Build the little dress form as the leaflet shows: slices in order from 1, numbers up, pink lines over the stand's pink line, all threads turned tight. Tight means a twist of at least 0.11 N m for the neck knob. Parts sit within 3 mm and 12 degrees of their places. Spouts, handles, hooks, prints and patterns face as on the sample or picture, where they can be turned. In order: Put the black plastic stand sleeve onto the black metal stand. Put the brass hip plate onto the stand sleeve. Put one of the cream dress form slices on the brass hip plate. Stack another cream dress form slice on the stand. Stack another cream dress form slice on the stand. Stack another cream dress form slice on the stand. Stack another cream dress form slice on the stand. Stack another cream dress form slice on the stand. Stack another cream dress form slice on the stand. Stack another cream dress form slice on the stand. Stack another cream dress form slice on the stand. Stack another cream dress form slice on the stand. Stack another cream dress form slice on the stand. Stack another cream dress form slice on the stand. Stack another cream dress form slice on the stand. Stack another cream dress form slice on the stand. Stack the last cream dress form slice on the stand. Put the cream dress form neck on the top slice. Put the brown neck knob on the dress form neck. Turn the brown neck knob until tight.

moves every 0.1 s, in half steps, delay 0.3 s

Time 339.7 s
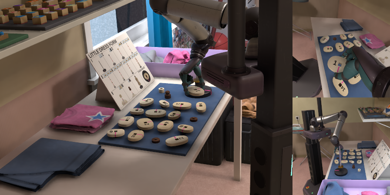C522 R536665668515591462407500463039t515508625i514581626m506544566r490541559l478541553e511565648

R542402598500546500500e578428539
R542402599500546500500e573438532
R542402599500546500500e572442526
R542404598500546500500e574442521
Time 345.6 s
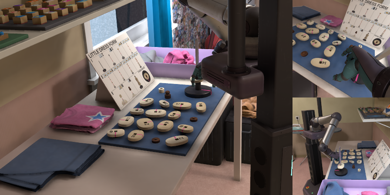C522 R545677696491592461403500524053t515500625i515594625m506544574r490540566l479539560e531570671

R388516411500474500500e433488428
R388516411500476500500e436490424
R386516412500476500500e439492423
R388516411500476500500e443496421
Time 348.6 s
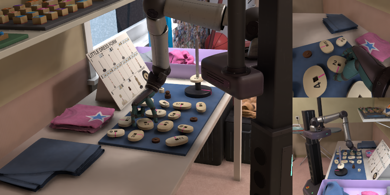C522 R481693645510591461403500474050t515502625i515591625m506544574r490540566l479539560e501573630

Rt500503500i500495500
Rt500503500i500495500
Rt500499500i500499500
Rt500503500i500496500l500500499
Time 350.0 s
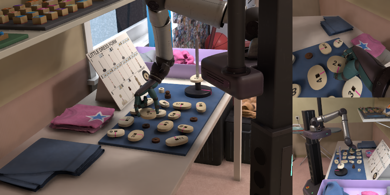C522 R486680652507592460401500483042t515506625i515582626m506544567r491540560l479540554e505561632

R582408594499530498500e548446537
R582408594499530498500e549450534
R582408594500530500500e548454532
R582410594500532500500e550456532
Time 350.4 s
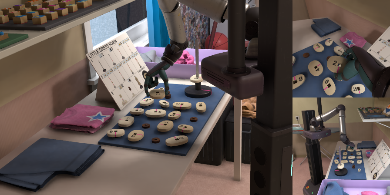C522 R498666667500591460400500500042t515506625i515582626m506545566r490541559l478541553e512551639

R582410594500532500500e549460530
R582410594500532500500e549464530
R584408593500530500500e549468528
R584408593500530500500e549470528
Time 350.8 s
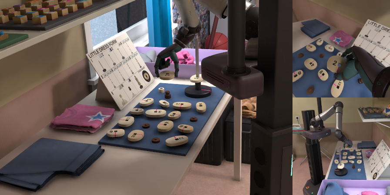C522 R510651683493591460402500518042t515506625i515582626m506545566r490541559l478541553e520543644

R581408592500530500500t502506500m500500499r500501499e549474528
R582412594500530500500e548480531
R583416596500528500500e548488537
R588430602500520500500e552504553
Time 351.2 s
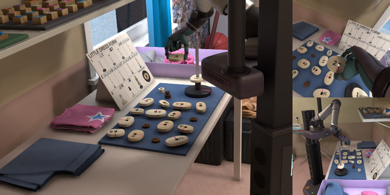C522 R522637698486591462406500534042t515506625i515582626m506545566r490541559l478541553e528538648

R592450607500512500500e556524571
R587476600e557538579
R573500585e550544574
R551510558t499506500e537538555
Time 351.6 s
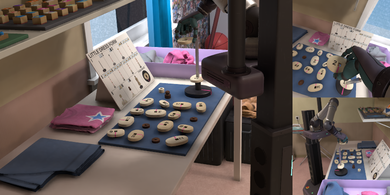C522 R535624714481591464412500547042t516506625i515583626m506545565r490542558l478541553e536538656

R530510530
hold
hold
hold
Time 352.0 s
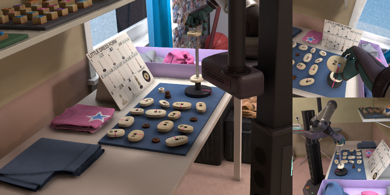C522 R545623728481591464412500548042t516507625i515583626m506545565r490542558l478541553e542544666

R498502501
R495504503
R494514501
R496526500
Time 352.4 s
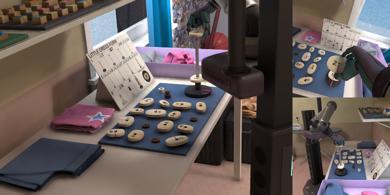C522 R546624729480591464412500548042t515507625i515583626m506545565r490542558l478541553e543544666

R499536498
R502544499
R502560499
R504580498e496546524
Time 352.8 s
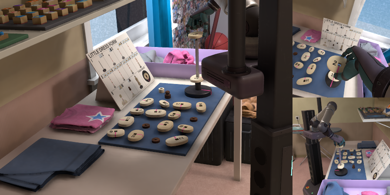C522 R545627729480591464412500548042t515507625i515583626m506545565r490542558l478541553e542546667

R501604497e495562531
R502624499e497574537
R501634497e500580538
R501638497e504586538
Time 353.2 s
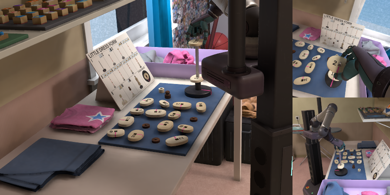C522 R545639729480591464412500548042t515507625i515583626m506545565r490542558l478541553e542552671

R503636496e508588536
R502630499e511588532
R501604497
R504574498
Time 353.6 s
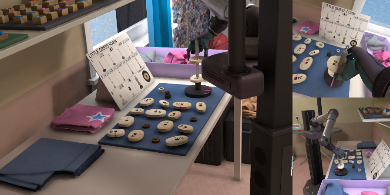C522 R545661729480591464412500548042t515506625i515582626m506545565r490542558l478541553e542565677

R501540497
hold
hold
hold
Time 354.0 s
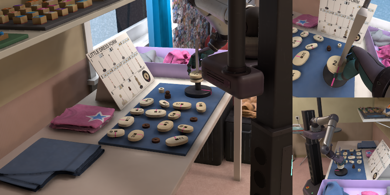C522 R545675729480591464412500548042t515506625i515582626m506545565r490542558l478541553e544574680

hold
Rt501503500i500497500
R502492499t499500500i499500500
R502470499t500498500i500502500
R503442501t500496500i500504500
R504404503t500494500i500509500m500499502r500500502l500500501e491444482
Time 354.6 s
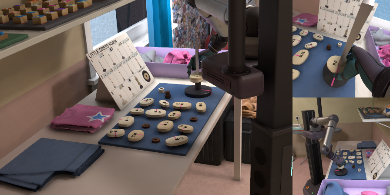C522 R545676729480591464412500548043t515506625i515583626m506545565r490542558l478541553e544575680

R505376506t500496500m500499505r500498503l501498503e493428475
R505360506t500499500i500504500m500500506r500497504l500498503e493422470
R505352506t500501500m500500506r500498503l500500502e497416466
R506350504r500500502l500500502e501418464
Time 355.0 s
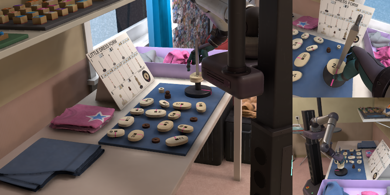C522 R546664730480591465412500548052t515500625i515591626m506544567r490541560l478540555e543567678

R504352503500504500500r500500502l501499502e502420462
R492364488498514501500m500500501r500500502l501499503e489418448
R475386470498526501500r500500502
R449434442498536501500m500500501
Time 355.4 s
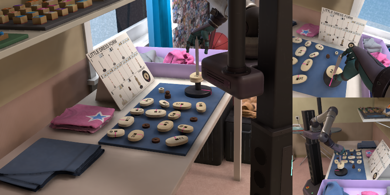C522 R546640731480592465413500549052t515501625i515592626m506544573r490539563l478539558e543553672

R428482421500542500500r500501501e437432399
R415526408500546500500e431450395
R413554404500548500500e430466398
R417570404500548500500e435480405
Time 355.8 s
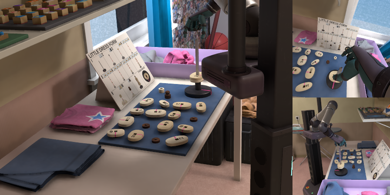C522 R539627725474591468422500563052t515501625i515592626m506544574r490539566l479539560e537540659

R422580404500548500500e439492412
R425588407500548500500e438504416
R430592407499548498500e436516420
R433598410499548498500e429532420
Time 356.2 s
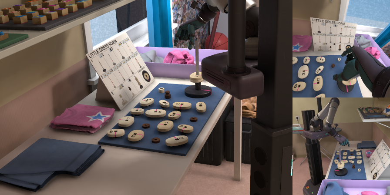C522 R525637710467591476441499581052t515501625i515592626m506544574r490540566l479539560e527535643

R436598411499548498500e425548416
R437602413500548500500
R441602417500548500500
R450594426500542500500e419592384
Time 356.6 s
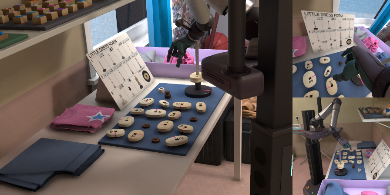C522 R514652696462591486464500593052t515501625i515592626m506544574r490540566l479539560e516539630

R461582436500538500500e413636338
R466570446500532500500e423680289
R458572444500534500500e453710255
R448580436503538501500e498698260
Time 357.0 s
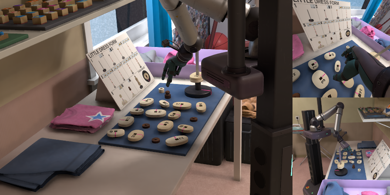C522 R505668684460591494488501599052t515501625i515592626m506544574r490540566l479539560e503554612

R447582434503538501500e525646309
R454576440504536503500e534594365
R469554457501526502500e525546422
R484532475501516502500e514520460
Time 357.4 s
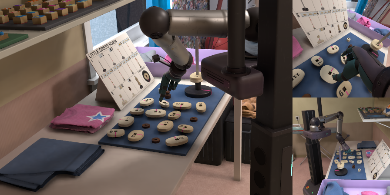C522 R498680674460592502507501600052t515501625i515592626m506544574r490540566l479539560e499584576

Re506506484
R498504496
hold
hold
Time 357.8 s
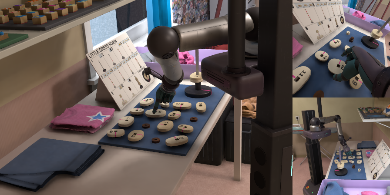C522 R494687669460591508519500598052t515501625i515592626m506544574r490540566l479539560e503590566

R500510500
R503522501e504532494
R503530501e506542489
R503532501e507546488
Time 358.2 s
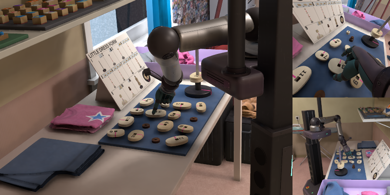C522 R493688669460591508519500598052t515501625i515592626m506544574r490540566l479539560e503590566

Re506532490
R502512499
hold
hold
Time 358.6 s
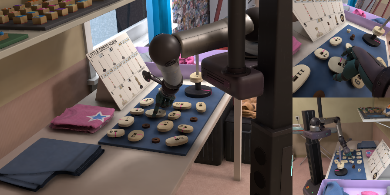C522 R493693669460591508519500598052t515501625i515592626m506544574r490540566l479539560e504597565

hold
R503502501t500504500i500497500
R503506501e503512496
Rt500504500i500497500e504512494
Rt500504500i500497500
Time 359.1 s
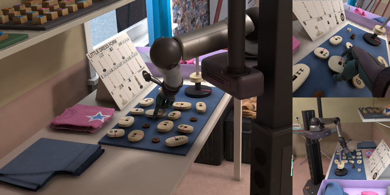C522 R493693669460591508519500598050t515502625i515591626m506544574r490540566l479539560e504598564

Rt500504500i500497500
Rt500504500i500497500
Rt500503500i500497500
Rt500503500i500496500
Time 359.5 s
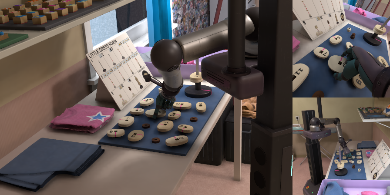C522 R494694669460591508519500598042t515508625i515587626m506544574r490540566l479539560e505600564

Rt500499500
Rt500499500i500500499
Rt500505500i500496500m500500498r500500499l500501499
Rt500507500i500495500m500500497r500500497l501500497
R503488501500502500500t500507500i500494500m500500497
R503468501500504500500i501493500m500500497r500500497l501500497e499474498
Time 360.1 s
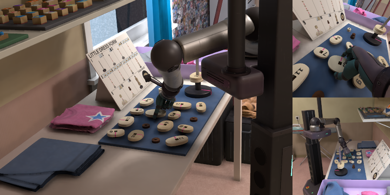C522 R494694669460591508519500598041t515508625i515584625m506544574r490540566l479539560e505600564

R509446509500514500500m500500497r500500497e495446503
R518430520500526500500m500500497r500500497l500500498
R527422534500538500500m500500497r500501498l500500498e481382544
R534420544500546500500e480354571
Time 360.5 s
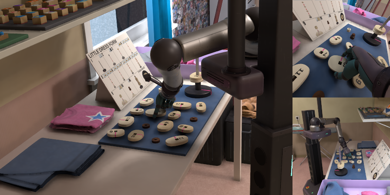C522 R494692669460591508520500598038t515510625i515583625m506544570r490540562l479539556e504597564

R539422550500550500500t501507500m500501498r500501499l500501499
R540424552500550500500
R541424554500550500500r499501499l500501499
R539424555500550500500
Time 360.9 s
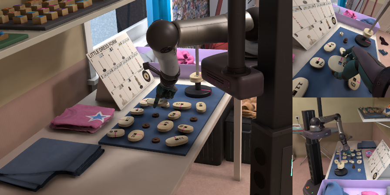C522 R498680675463591516540500592039t514510625i515583626m506544567r490541560l479539554e501576573

R540426556500550500500
R542426556500550500500e554386618
R542426556500550500500
R541428554499550498500e560420595
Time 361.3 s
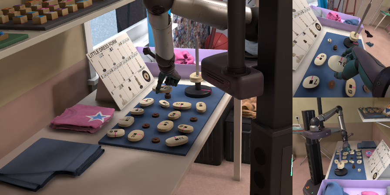C522 R504668684468591526564500577039t515510625i515583626m506545566r490541559l478541553e504551595

R541428554500550500500e560432591
R541428554500550500500e559444583
R542428556500550500500e559452578
R541428554500550500500e556462573
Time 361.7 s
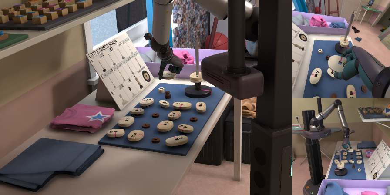C522 R510657693477591533582500557039t515510625i515583626m506545566r490541559l478541553e513537612

R540428556500550500500e556468573
R540426556500550500500e552476568
R540426556500550500500e551482567
R542428556500550500500e545490563
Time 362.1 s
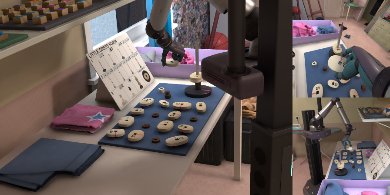C522 R516645702487591539595500532039t515510625i515583626m506545566r490541559l478541553e522529624

R542430557500550500500e546494565
R547432557500550500500e548500568
R553436557500550500500e546504569
R561444555500550500500e548508568
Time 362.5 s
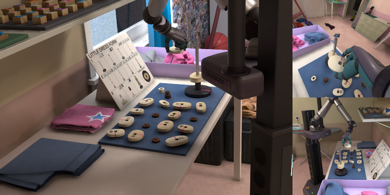C522 R522634712498591541600500505039t515510625i515583626m506545566r490541559l478541553e530527634

R570458551500550500500e542514566
R580476544500550500500e545518567
R581492535500544500500e542520562
R571508524500534500500e538518553
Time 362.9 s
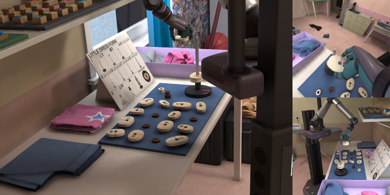C522 R531624721510591539597500477039t515510625i515583626m506545566r490541559l478541553e537528645

R552514516500522500500e527516538
R530510508e516510524
R514504502
hold
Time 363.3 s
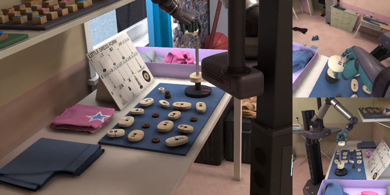C522 R543623727519591536589500455039t515510625i515583626m506545566r490541559l478541553e543530654

hold
hold
hold
R504512498500502500500
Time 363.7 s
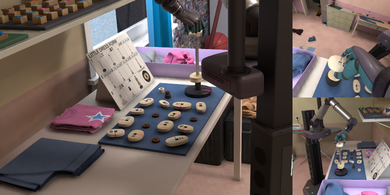C522 R545624728520591535588500452039t515510625i515583626m506545566r490541559l478541553e544531655

R504524498
R504534498
R502540499
R504554498e501526526
R504572498e504536536
R504596498t502506500i500494500r500501499e495550542
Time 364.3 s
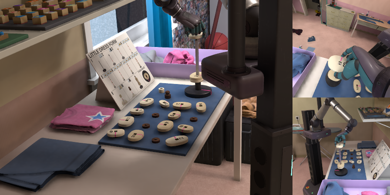C522 R545628728520591535587499451039t515510625i515583626m506545566r490541559l478541553e543533657

R502616499501500502500
R501628497
R504634498
R504632498
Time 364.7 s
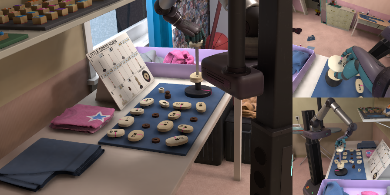C522 R545640728520591535587499451039t516510625i515583626m506545566r490542558l478541553e543540663

R504624498t499507499e493586545
R504598498e497572537
R504570498e501552526
R502538499
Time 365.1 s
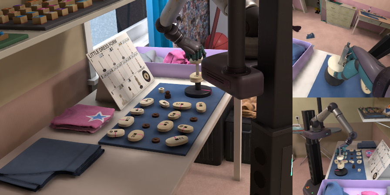C522 R545661728520591535587500451039t516510625i515583626m506545566r490542558l478541553e539553670

hold
hold
hold
hold
